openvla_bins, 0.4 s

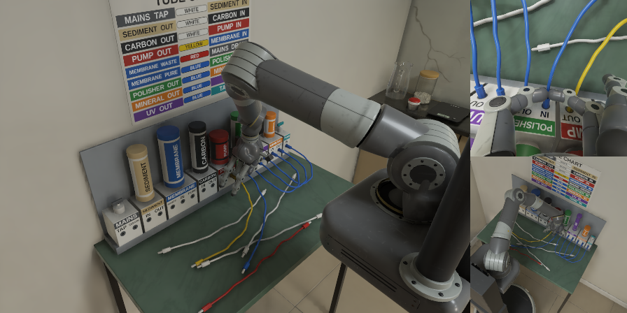R 46 69 1319, -4 76 65, -68 46 -57, 0, tips 0 -13 159, 30 106 171, 0 9 160, -30 106 171. Base. Camera 1715, 0 -84 -55

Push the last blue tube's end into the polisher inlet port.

130 129 127 128 128 128 0 128 129 127 128 129 127 128 126 127 128 130 127 128 128 128
